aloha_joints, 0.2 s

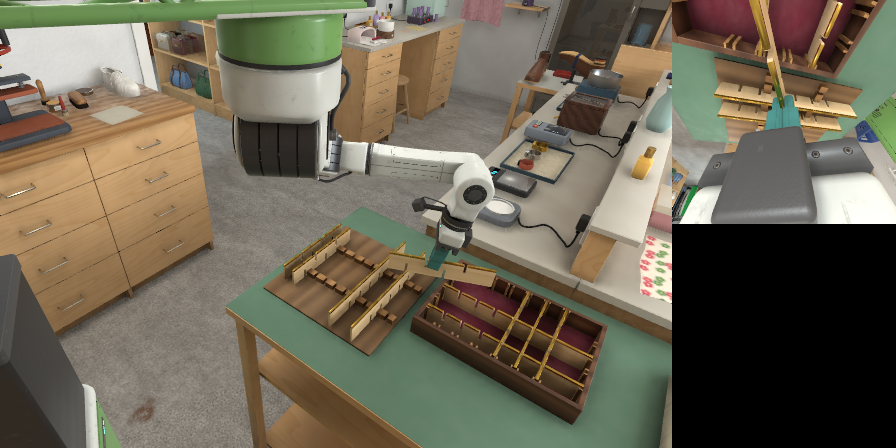R joints -63 60 94 98 -59 -100 4, 728 74 963, -13 12 -98, -64 -77 0, 4. Torso joints 589. Base. Camera 151 -481 1616, 39 71 -59, 89 -45 4
[-1.094, 1.050, 1.645, 1.705, -1.029, -1.752, 0.070, 0.04, 0.589, 0.000, 0.000, 0.000]

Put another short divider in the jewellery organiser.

[-1.038, 1.010, 1.586, 1.664, -1.019, -1.776, -0.097, 0.00, 0.589, 0.000, 0.000, 0.000]
